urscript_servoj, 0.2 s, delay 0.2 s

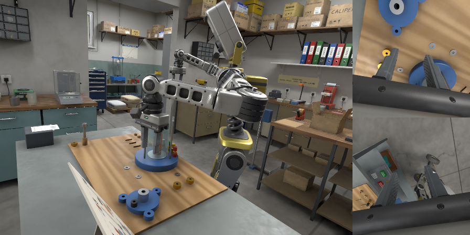R joints 107 70 -87 104 -79 107 -94, 400 -350 1151, 0 0 -100, -76 -65 0, 47. L joints 123 103 -118 106 -95 96 -114, 300 512 1022, 0 0 -100, 88 -47 0, 46. Torso joints 484. Base. Camera 109 1113 1301, 18 -95 -26, -97 -21 9
servoj([1.8605, 1.2210, -1.5144, 1.8145, -1.3862, 1.8613, -1.6480]) # right
rq_move(147) # right
servoj([2.1473, 1.7997, -2.0587, 1.8537, -1.6641, 1.6789, -1.9841]) # left
rq_move(148) # left
set_torso([0.484])
set_base([0.000, 0.000, 0.0000])

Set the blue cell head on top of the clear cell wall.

servoj([2.0949, 1.8074, -2.1866, 1.6011, -1.6929, 1.4708, -2.1624]) # left
set_base([0.000, 0.000, -0.0001])
